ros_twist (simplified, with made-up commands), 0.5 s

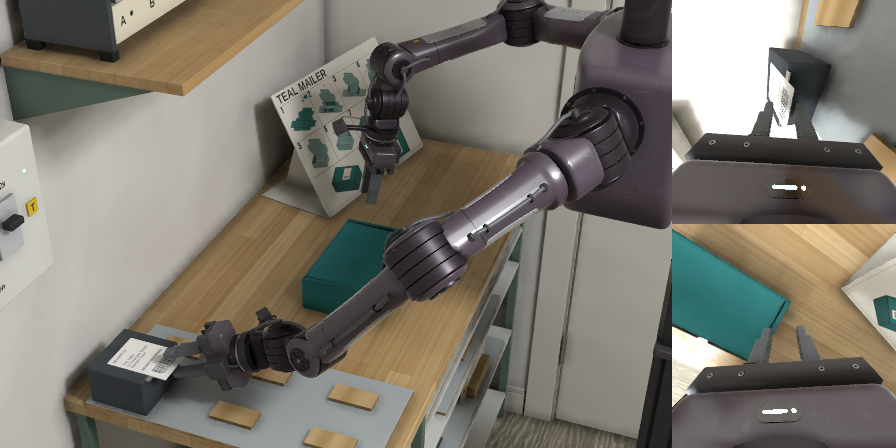R 572 -114 137, 14 10 -99, 62 -79 0, 35. L 666 473 92, 92 18 -34, -34 -7 -94, 30. Base. Camera -167 1568 1199, 37 -76 -53, -90 -43 -1

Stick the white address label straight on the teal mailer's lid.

right_twist: {linear: {x: 0.001, y: 0.000, z: -0.001}, angular: {x: 0.00, y: 0.00, z: 0.00}}
right_gripper: {position: 0.035}
left_twist: {linear: {x: 0.002, y: -0.001, z: 0.000}, angular: {x: 0.00, y: 0.00, z: 0.00}}
left_gripper: {position: 0.003}
cmd_vel: {linear: {x: 0.000, y: 0.000}, angular: {z: 0.000}}
